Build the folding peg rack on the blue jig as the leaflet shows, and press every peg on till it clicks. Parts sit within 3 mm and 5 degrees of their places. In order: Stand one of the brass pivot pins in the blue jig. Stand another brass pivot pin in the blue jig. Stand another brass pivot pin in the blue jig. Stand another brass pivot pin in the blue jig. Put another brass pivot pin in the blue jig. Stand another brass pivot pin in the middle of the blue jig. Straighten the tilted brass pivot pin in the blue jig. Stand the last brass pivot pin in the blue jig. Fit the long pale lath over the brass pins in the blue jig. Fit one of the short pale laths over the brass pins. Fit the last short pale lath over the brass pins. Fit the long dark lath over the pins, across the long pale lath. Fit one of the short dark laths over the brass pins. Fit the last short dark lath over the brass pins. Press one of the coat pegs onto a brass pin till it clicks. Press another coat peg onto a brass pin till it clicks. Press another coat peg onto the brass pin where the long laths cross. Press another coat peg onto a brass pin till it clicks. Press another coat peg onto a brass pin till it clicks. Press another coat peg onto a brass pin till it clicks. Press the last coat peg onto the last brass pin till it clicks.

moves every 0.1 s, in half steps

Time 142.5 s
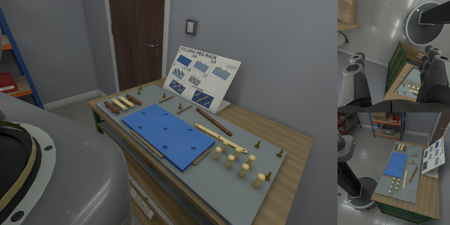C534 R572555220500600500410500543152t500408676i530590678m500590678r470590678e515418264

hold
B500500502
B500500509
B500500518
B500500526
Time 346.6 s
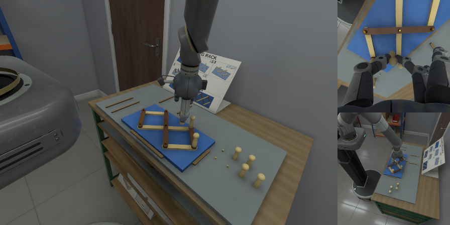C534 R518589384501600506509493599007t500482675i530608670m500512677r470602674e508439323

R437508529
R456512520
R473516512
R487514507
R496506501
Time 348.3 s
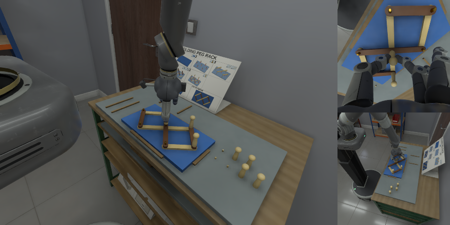C534 R504595390502600508509492599007t500482675i530608670m500512677r470602674e503440336

R500512500
R499514501
R499516501
R500516500
R500518497
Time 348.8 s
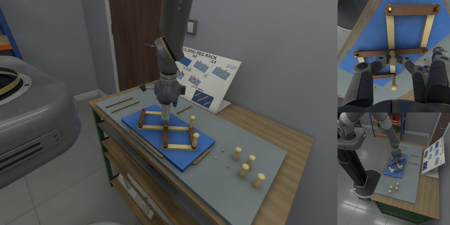C534 R504598390502600508509492599007t500482675i530608670m500512677r470602674e503442339

R500518500
hold
R500516500
hold
hold
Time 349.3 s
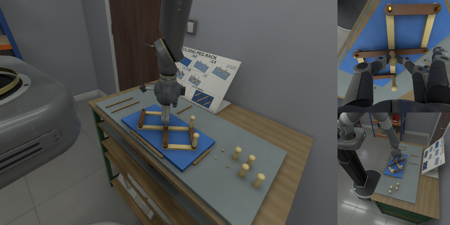C534 R504599390502600509509491599007t500482675i530608670m500511677r470602674e503442339

hold
hold
hold
hold
hold
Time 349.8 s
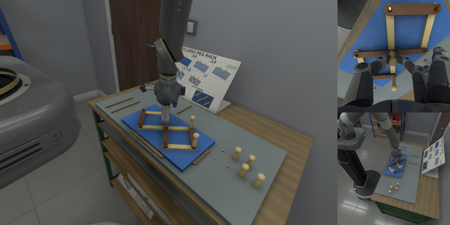C534 R504599390502600509509491599007t500482675i530608670m500511677r470602674e503442339

hold
hold
hold
hold
hold
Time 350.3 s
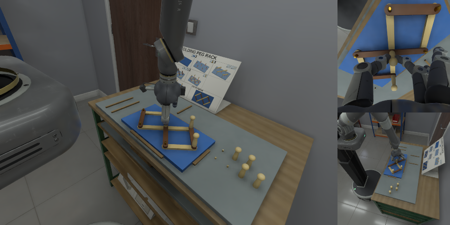C534 R504599390502600509509491599007t500482675i530608670m500511677r470602674e503442339

hold
hold
R500518500
R500520500t500515494m500477489r500505497
R500512500t500505498m500491497r500502499
